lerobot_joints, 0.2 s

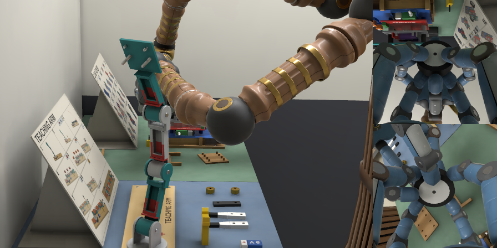R joints -17 104 130 101 -87 -104 10, 633 -209 178, 0 83 -56, 0 -56 -83, 58, tips 0 -40 178, 38 0 179, 0 38 179, -40 0 179. L joints 32 58 -85 102 85 -50 -76, 632 -185 190, 0 -83 -56, 71 40 -59, 36, tips 0 27 179, 28 1 179, 0 -28 179, -29 -1 178. Torso joints 399. Base. Camera 506 1751 652, 2 -96 -27, -100 -2 2
{"right_j1.pos": -16.5, "right_j2.pos": 103.6, "right_j3.pos": 129.9, "right_j4.pos": 101.0, "right_j5.pos": -86.6, "right_j6.pos": -103.8, "right_j7.pos": 10.2, "right_grip.pos": 30, "right_thumb_x.pos": 0.0, "right_thumb_y.pos": -39.8, "right_thumb_z.pos": 178.4, "right_index_x.pos": 38.3, "right_index_y.pos": -0.4, "right_index_z.pos": 178.5, "right_middle_x.pos": -0.2, "right_middle_y.pos": 38.0, "right_middle_z.pos": 178.7, "right_ring_x.pos": -39.7, "right_ring_y.pos": -0.4, "right_ring_z.pos": 178.6, "left_j1.pos": 31.9, "left_j2.pos": 58.3, "left_j3.pos": -84.7, "left_j4.pos": 102.4, "left_j5.pos": 85.4, "left_j6.pos": -50.4, "left_j7.pos": -76.4, "left_grip.pos": 18, "left_thumb_x.pos": 0.0, "left_thumb_y.pos": 27.1, "left_thumb_z.pos": 179.1, "left_index_x.pos": 27.7, "left_index_y.pos": 0.9, "left_index_z.pos": 178.8, "left_middle_x.pos": -0.4, "left_middle_y.pos": -28.2, "left_middle_z.pos": 178.5, "left_ring_x.pos": -28.5, "left_ring_y.pos": -0.5, "left_ring_z.pos": 178.3, "t1.pos": 398.8, "forward.pos": 0.0, "left.pos": 0.0, "turn_left.pos": 0.0}

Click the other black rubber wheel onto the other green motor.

{"right_j1.pos": -16.5, "right_j2.pos": 103.6, "right_j3.pos": 130.0, "right_j4.pos": 101.0, "right_j5.pos": -86.6, "right_j6.pos": -103.8, "right_j7.pos": 10.2, "right_grip.pos": 30, "right_thumb_x.pos": 0.0, "right_thumb_y.pos": -40.9, "right_thumb_z.pos": 178.4, "right_index_x.pos": 39.3, "right_index_y.pos": -0.4, "right_index_z.pos": 178.6, "right_middle_x.pos": -0.2, "right_middle_y.pos": 39.1, "right_middle_z.pos": 178.8, "right_ring_x.pos": -40.7, "right_ring_y.pos": -0.4, "right_ring_z.pos": 178.6, "left_j1.pos": 32.0, "left_j2.pos": 58.3, "left_j3.pos": -84.7, "left_j4.pos": 102.4, "left_j5.pos": 85.4, "left_j6.pos": -50.3, "left_j7.pos": -76.5, "left_grip.pos": 16, "left_thumb_x.pos": 0.0, "left_thumb_y.pos": 26.1, "left_thumb_z.pos": 178.8, "left_index_x.pos": 24.9, "left_index_y.pos": -0.8, "left_index_z.pos": 177.8, "left_middle_x.pos": -0.3, "left_middle_y.pos": -25.6, "left_middle_z.pos": 177.3, "left_ring_x.pos": -26.5, "left_ring_y.pos": 1.5, "left_ring_z.pos": 177.3, "t1.pos": 398.8, "forward.pos": 0.0, "left.pos": 0.1, "turn_left.pos": 0.0}
